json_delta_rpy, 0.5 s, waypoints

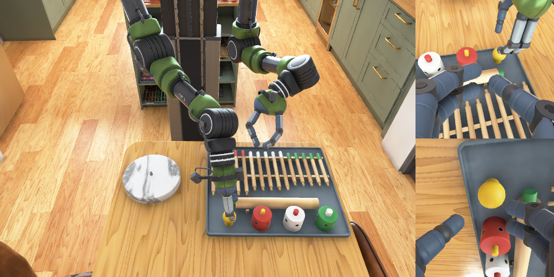R 668 156 1045, 8 18 -98, -100 -1 -9, 43, tips 0 -30 146, 12 30 147, -12 30 147. L 520 239 1139, 79 -21 -58, -26 -97 0, 8, tips 0 13 145, 12 -12 147, -12 -12 147. Base. Camera 1157 109 1762, -72 -2 -69, -3 100 0

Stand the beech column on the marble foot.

{"right": {"position": {"x": -0.1, "y": 2.6, "z": 0.1}, "rotation": {"roll": -0.1, "pitch": -0.1, "yaw": 0.0}, "thumb": {"thumb_x": 0.0, "thumb_y": -0.2, "thumb_z": 0.0}, "index": {"index_x": 0.0, "index_y": 0.2, "index_z": -0.3}, "middle": {"middle_x": 0.0, "middle_y": 0.3, "middle_z": -0.3}}, "left": {"position": {"x": -0.3, "y": 3.0, "z": 0.2}, "rotation": {"roll": -0.2, "pitch": -0.1, "yaw": 0.0}, "grip": 0.07, "thumb": {"thumb_x": 0.0, "thumb_y": 0.7, "thumb_z": 0.7}, "index": {"index_x": 0.0, "index_y": -0.6, "index_z": 0.3}, "middle": {"middle_x": 0.0, "middle_y": -0.6, "middle_z": 0.3}}, "base": {"forward": -64.1, "left": 110.3, "turn_left": 0.2}}
